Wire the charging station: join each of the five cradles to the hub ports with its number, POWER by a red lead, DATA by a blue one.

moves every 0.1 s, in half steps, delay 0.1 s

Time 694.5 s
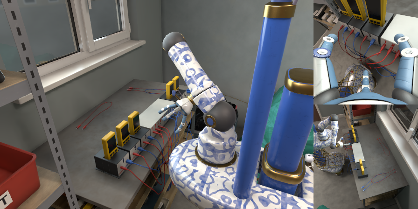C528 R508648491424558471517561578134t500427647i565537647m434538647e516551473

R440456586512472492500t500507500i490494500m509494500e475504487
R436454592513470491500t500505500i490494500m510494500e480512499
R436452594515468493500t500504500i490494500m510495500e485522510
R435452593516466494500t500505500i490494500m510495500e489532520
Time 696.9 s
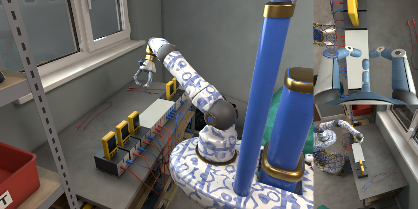C528 R479623538471586457446522581020t500481632i515509632m485509632e513565486

B503467500
B504462500
B504457500
B505453500
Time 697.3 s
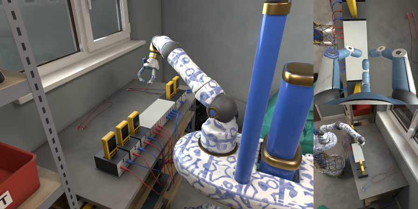C528 R485623552471586457446522581021t500481633i516509632m484509632e519565502

B505449500
B505446500
B505443500
B506441500
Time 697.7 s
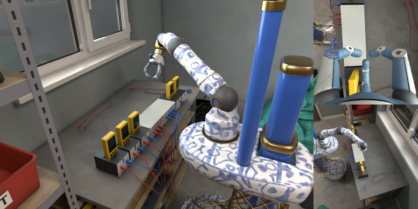C528 R493623573471586457446522581021t500481633i516509632m484509632e528565523

B506440500
B506440500
B506440500
B506440500
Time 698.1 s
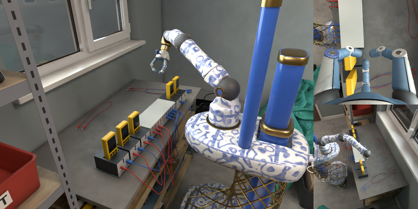C528 R503623598471585457446522581021t500481633i516509632m484509632e537565548

B506442500
B506444500
B505447500
B505450500
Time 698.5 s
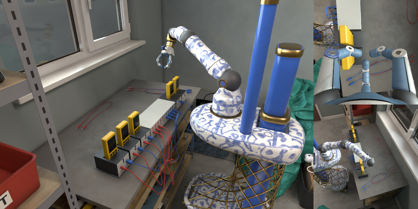C528 R512623621471585457446522581021t500481633i516509632m484509632e546565571

B504454500
B504459500
B504464500
B503469500
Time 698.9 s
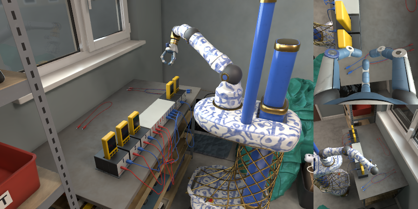C528 R520623639471585457446522581021t500481633i516509632m484509632e553565588

B502475500
B502481500
B501487500
B501494500
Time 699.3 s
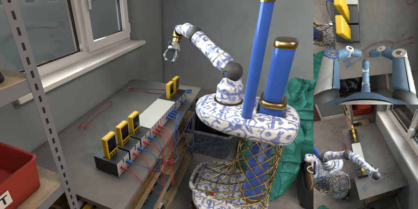C528 R523623649471585457446522581021t500481633i516509632m484509632e557565596

hold
hold
hold
hold
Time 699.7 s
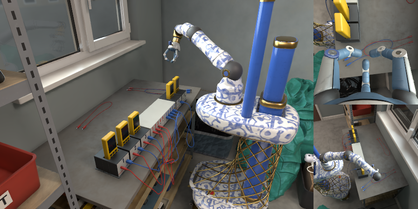C528 R523623649471585457446522581021t500481633i516509632m484509632e557565597

hold
R500500500500498500500
R503498497507488502500
R505500496512476505500
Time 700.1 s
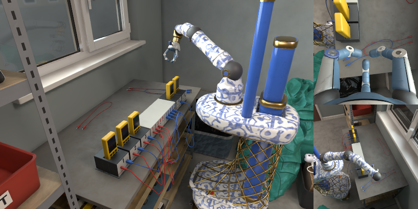C528 R524623650471586457445522580021t500481633i516509632m484509632e556565596

R504506489518464506500
R502520487522454507500
R502546490526448509500
R503576495526448512500
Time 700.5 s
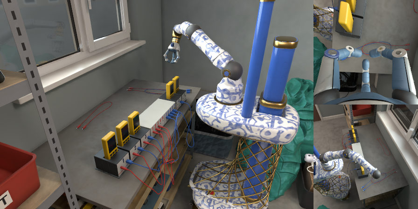C528 R525626648478590463423507563021t500481633i516509632m484509632e553561591

R505600503522454513500
R506612510518462511500e481532508
R507620515515468511500e483544517
R505618515512472511500e490550525
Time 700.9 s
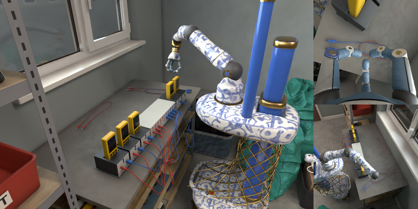C528 R526649649481594470406492534021t500481633i516509632m484509632e550567592

R506598513509478511500
R505578512507484508500
R504556507505490506500
R501540504504492505500
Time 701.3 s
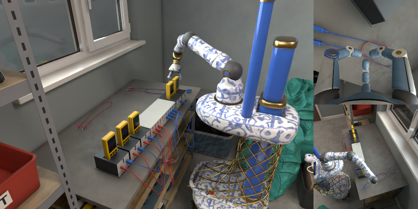C528 R527669652480594472403484518021t500481633i516509632m484509632e550576598

R500520503
R501506502
hold
hold
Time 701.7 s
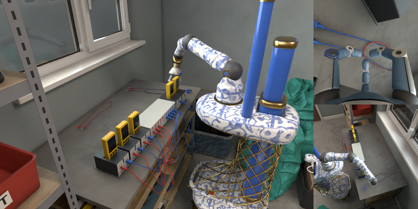C528 R527673653479594472403483516021t500481633i516509632m484509632e550577598

R495508497500492500500
R489518494500484500500
R487524490500480500500
R487526490500478500500
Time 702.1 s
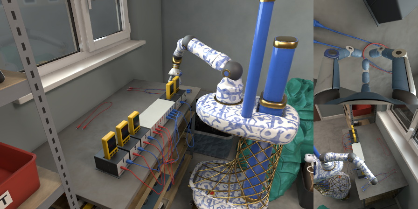C528 R525676652481594471402483508021t500481633i516509632m484509632e549580599

R489530494500480500500
R492530497501486502500
R496526498
R500522497
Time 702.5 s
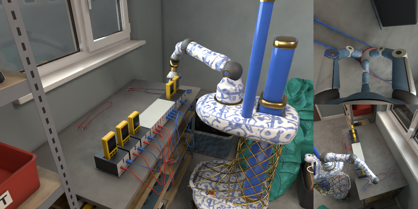C528 R523682650485594469402483495021t500481633i516509632m484509632e548585600

R500516500500500500500
R500510500
R500506500
hold
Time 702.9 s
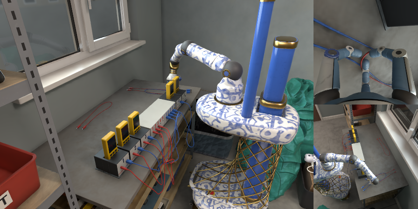C528 R523685650485594469402482495020t500482632i516509632m485509632e548587600

hold
Rt500505500i496498500m503498500
hold
Ri496498500
R500504497t500504500i496498500m504497500
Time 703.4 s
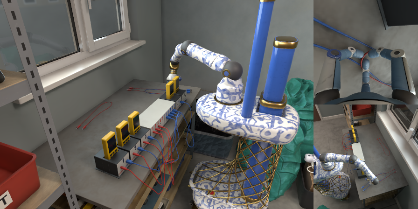C528 R523685651485594470402482495013t500486632i512507633m486508632e548587600

Ri496497500
Rt500504500i496497500m504497500
Rt500504500i495497499m504497500
Rt500504500i495497499m504497500
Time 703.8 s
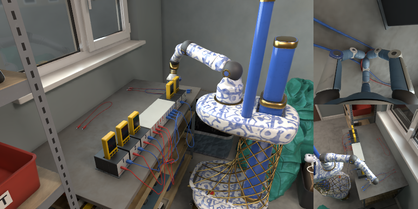C528 R523685650485594470402482495006t500490633i508505633m490507633e548587600

R502504499499500498500t500505500i495497499m504497500
Rt500505500i495497500m504497500
Rt500501499i498499498m500499499
Rt500508494i488492490m510492492
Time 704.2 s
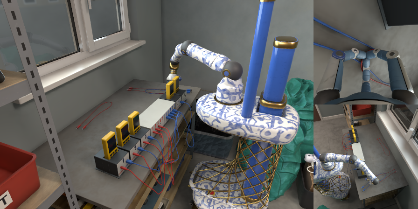C528 R523685651485594470402483495002t500493634i507505635m492507634e548587600

Rt500516487i479487479m519487482
Rt500520483i474484471m524484475
hold
R500506497i474484470m523485476
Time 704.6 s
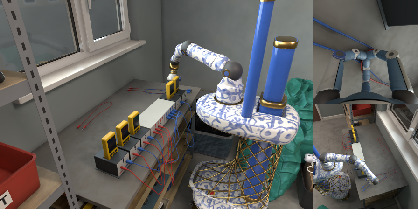C528 R523685650485594469402483495000t500494632i506504635m493506632e548587600

hold
R502508499
hold
hold
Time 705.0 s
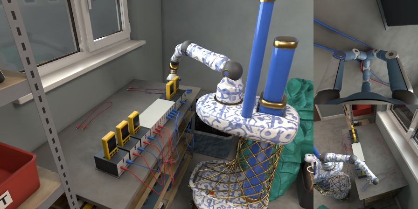C528 R523685650485594469402483495000t500495632i506504635m493506632e548587600

hold
hold
R502500499
R502492499
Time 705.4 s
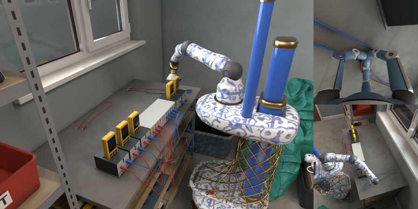C528 R523685650485594469402483495000t500494633i506504635m493506632e548587600

R502484499e495492494
R500476500t500518484i477486473m522485478e493490492
R499470498t500515488i481488480m518488484
R500464500t500511492i486491486m513490489
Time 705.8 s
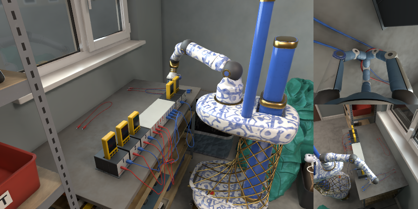C528 R523680650485594469402483495000t500494633i505503634m494506632e547584599

R500458500t500510492i487492487m512491490
R500458500t500510492
R500474500m512491490
hold
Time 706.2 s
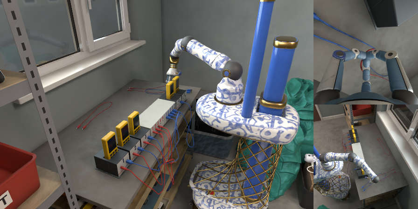C528 R523672650485594469402483495000t500494633i505503634m494506632e548579598

hold
hold
R493480501498508501500
R481460503495518504500
R473442505494528505500
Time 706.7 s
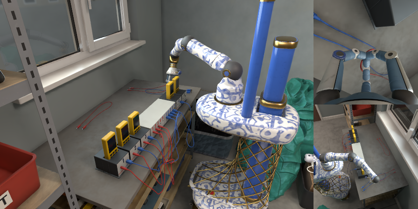C528 R522670650483594469402482500000t500494633i504503634m494506632e549577597

R464430507492534507500
R461422507490536506500
R461422507491538508500
R463422506492538509500t500512490i485490484m514490487e505466485
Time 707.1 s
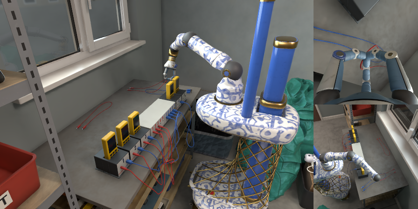C528 R514654652471591469406479526000t500494633i504503634m494506632e551571596

R463422506491538511500t500512491i485491486m514490488
R463424506492538512500i486491486m513490489
R464424507495538515500t500511492i487491487m512491490
R463422506496538517500i487492487
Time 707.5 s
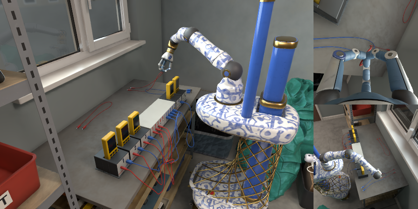C528 R505637653455586475419473553000t500494633i504503634m494506633e553562592

R463422506493538516500
R463422506493538516500
R464422504496538517500e503458463
R464422504496538517500
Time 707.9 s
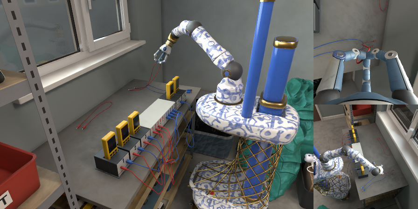C528 R497620655440579487442467574000t500494634i504503634m494506633e555553585

R464422504496538517500
R467422505497536515500
R469420503499536514500
R470418502500534513500
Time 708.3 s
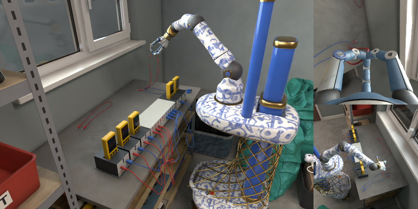C528 R489603656429571504469464588000t500494634i504503634m494506633e556544576

R473418502503532513500
R476418502505532512500
R477418501505530512500
R477424501503526510500e499482459
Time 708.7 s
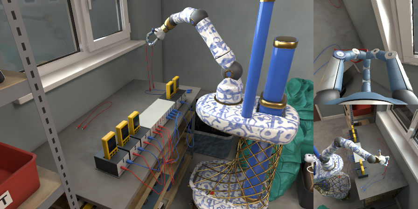C528 R483585658426564523495461592000t500494633i504503634m494506633e558537567

R480434501503524510500t500512491i486491486m513490489
R483450502504520507500t500513489i483490483m515489486
R490464501502514506500t500515487i481488480m518488483
R493480501501508504500t500517485i479487477m520486480
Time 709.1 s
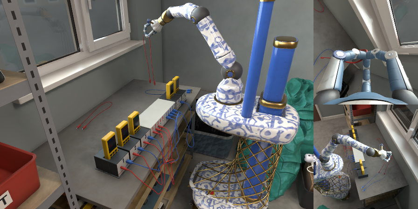C528 R480571658427558536512459590000t500494633i504503634m494506632e558535561

Rt500518484i478486474m521485478
Rt500520482i476485471m523484475
Rt500519484i477486474m522485478
Rt500515487i481488480m518487483
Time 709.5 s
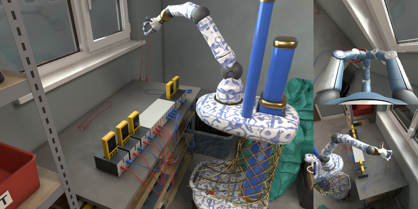C528 R479570658427557538515459590000t500494633i504503634m494506632e558535560

Rt500512491i486491486m513490489
Rt500511492i487492488m512491490
hold
hold
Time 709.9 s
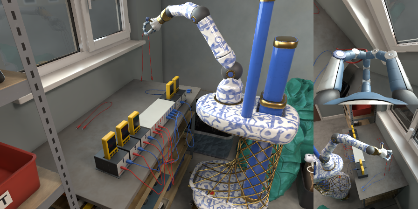C528 R479570658427557538515459590000t500494634i504503634m494506633e558535561

hold
hold
hold
hold
